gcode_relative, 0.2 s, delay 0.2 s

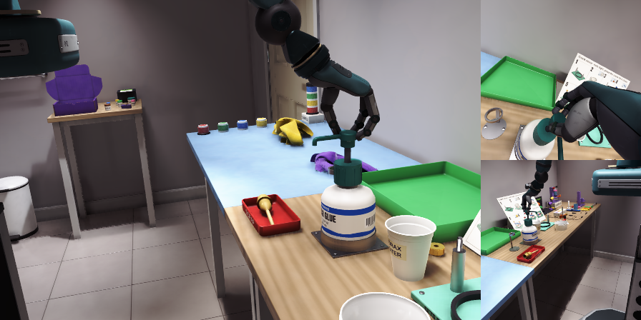R 619 -59 222, 8 19 -98, 92 -40 0, 18, tips 15 28 124, 25 57 124, 3 66 125. Base. Camera 266 -807 414, 19 94 -28, 97 -21 -7

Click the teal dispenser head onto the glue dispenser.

G91 G1 X0.0 Y0.0 Z0.0 A0.0 B0.0 C0.0 S3.2
M100 (thumb) 1.8 5.9 -3.9
M100 (index) -0.1 -5.1 -2.8
M100 (middle) 0.6 -2.7 -1.7
